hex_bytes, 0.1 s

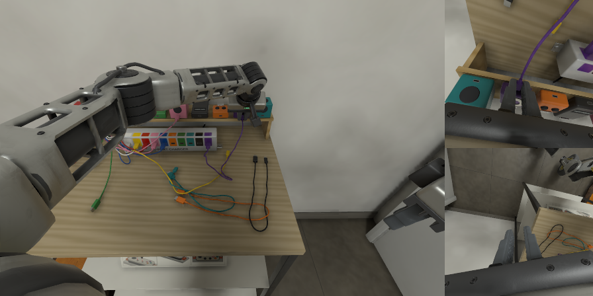R 300 309 165, -8 98 16, -90 0 -44, 19. L 70 376 581, -1 86 51, -100 0 -1, 11. Base. Head 25 42. Camera 503, 0 67 74, 100 0 0

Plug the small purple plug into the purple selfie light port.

800800800800800800D427F680080D80A80E800C8A800800800800800
